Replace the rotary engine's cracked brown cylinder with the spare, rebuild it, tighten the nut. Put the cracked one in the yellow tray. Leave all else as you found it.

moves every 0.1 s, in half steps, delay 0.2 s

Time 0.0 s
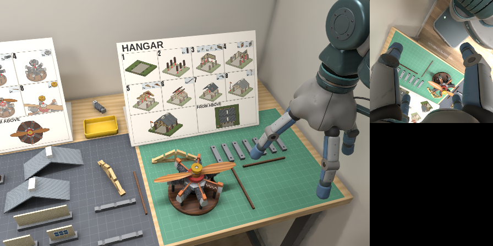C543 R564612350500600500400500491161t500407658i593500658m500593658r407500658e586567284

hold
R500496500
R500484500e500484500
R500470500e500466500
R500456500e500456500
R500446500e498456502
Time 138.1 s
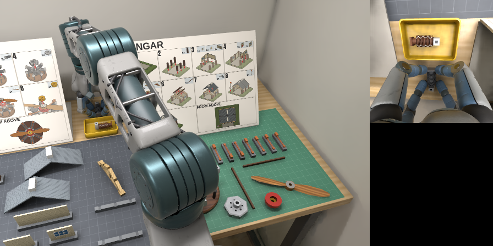C543 R439671444506600504413503550038t500473657i526500657m500530657r471500657e469584382

R500500502500500502500
R499498506499500504500
R500498512499498506500i502500501
R499498516499498506500i498500500
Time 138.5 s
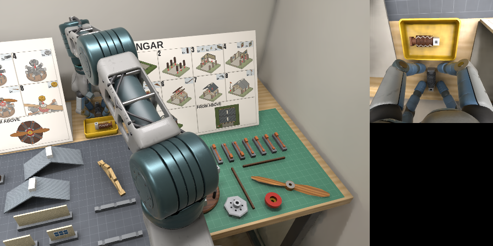C543 R439671444506600504413503550043t500469657i532500657m500531657r469500657e469583382

R499498516499498506500i497500500
R497500517501498506500i497500500
R496502515
R497500509501500504500
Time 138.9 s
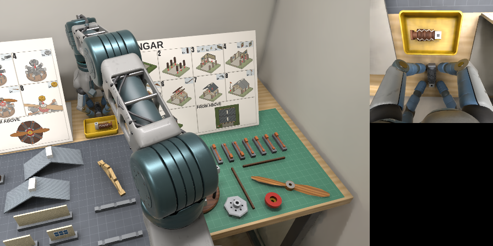C543 R439671447501600503413500549043t500469657i532500657m500531657r469500657e471586384

R499500504
hold
hold
R498500498
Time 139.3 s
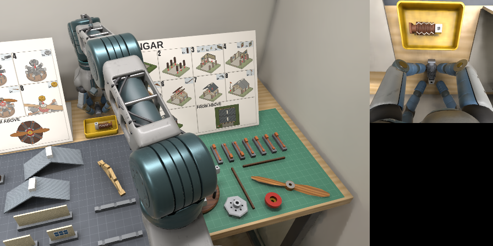C543 R438671449499600503413497549043t500469657i531500657m500531657r469500657e471588385

hold
Rt500505500i495500500m500495500r505500500
hold
Rt500505500i495500500m500495500r505500500
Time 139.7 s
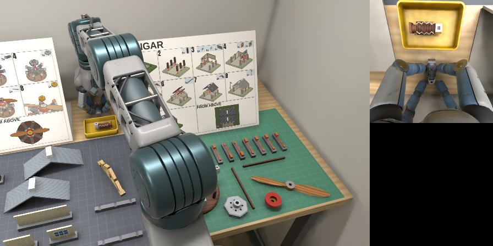C543 R438671449499600503413497548043t500469657i531500657m500531657r469500657e471588385

Rt500505500i495500500m500495500r505500500
Rt500499500i501500500m500495500r505500500
Rt500499500i501500500m500495500r505500500
Rm500495500r505500500
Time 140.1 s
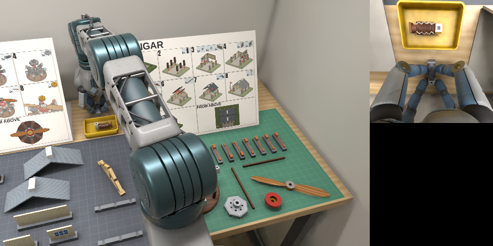C543 R438671449499600503413497548031t500475658i526500658m500525657r475500657e471588385

Rt500501500i498500500m500499500r501500500
Rt500504499i493500498m500495498r504500498
Rt500505498i492500497m500494497r506500497
hold
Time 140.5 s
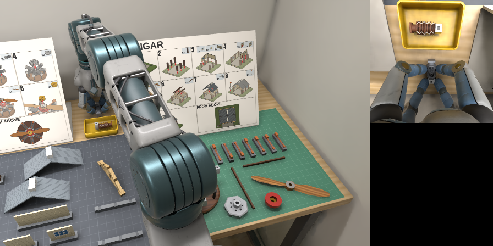C543 R438671449499600504413497548029t500473658i527500658m500521658r479500658e471588385

hold
R498496500i495500498
R498494500
R500488498r503500498
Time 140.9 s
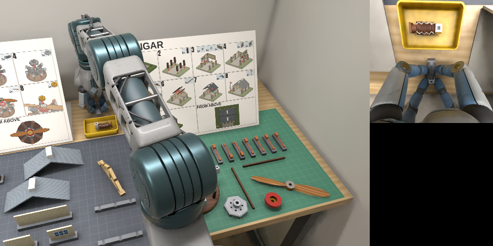C543 R438671449499600503413497548026t500475657i525500657m500520657r480500657e471588385

R501480496
R504464485
R505448471
R511442443m500498499r501500500e527418465
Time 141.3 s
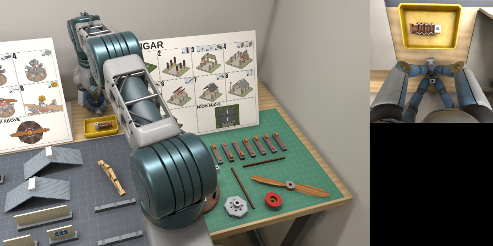C543 R438669449499600504413497548026t500475657i525500657m500519657r482500656e472586384

R516444416500502498500e538406447
R525454394498508498500e543402432
R531462383498518500500
R539470380498540500500
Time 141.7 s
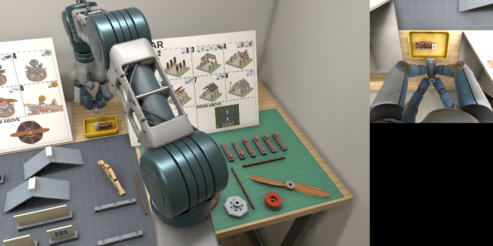C543 R440658437499600504413497549024t500475657i525500657m500518656r483500656e477569376

R549474382498562500500
R559476393496578501500
R569478403496588501500
R582478419498592498500
